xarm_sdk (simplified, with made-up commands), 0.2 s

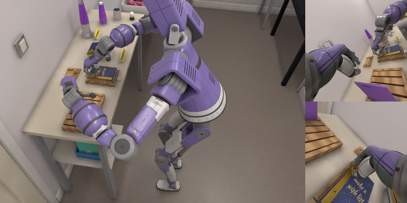R 518 -125 910, -1 0 -100, 95 32 -1, 12, tips 14 33 124, 24 61 125, 6 60 125, -10 43 56. L 518 127 1056, 24 -39 -89, -47 75 -46, 13, tips 15 -33 124, 24 -61 125, 7 -61 125, -10 -40 66. Base. Camera 27 939 2012, 8 -64 -77, -99 -15 2
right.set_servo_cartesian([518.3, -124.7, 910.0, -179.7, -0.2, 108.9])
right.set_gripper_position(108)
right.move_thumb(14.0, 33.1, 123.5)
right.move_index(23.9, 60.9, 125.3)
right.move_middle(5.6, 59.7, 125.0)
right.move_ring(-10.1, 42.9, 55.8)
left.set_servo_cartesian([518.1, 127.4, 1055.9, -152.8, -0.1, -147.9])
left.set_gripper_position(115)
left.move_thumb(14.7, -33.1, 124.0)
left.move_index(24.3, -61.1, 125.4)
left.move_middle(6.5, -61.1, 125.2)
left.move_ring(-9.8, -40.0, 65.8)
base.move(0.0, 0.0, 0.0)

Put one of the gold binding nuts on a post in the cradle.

right.set_servo_cartesian([519.8, -124.8, 910.0, -180.1, -0.1, 79.4])
right.set_gripper_position(0)
right.move_thumb(16.0, 44.5, 120.0)
right.move_index(21.9, 52.9, 122.2)
right.move_middle(6.0, 54.5, 122.6)
right.move_ring(-10.0, 43.0, 55.8)
left.set_servo_cartesian([518.5, 127.5, 1056.4, -152.8, 0.0, -147.8])
left.move_thumb(14.8, -33.4, 124.0)
left.move_index(24.3, -61.2, 125.4)
left.move_middle(6.5, -60.3, 125.2)
left.move_ring(-9.8, -40.1, 65.6)
base.move(-0.2, 0.0, 0.0)
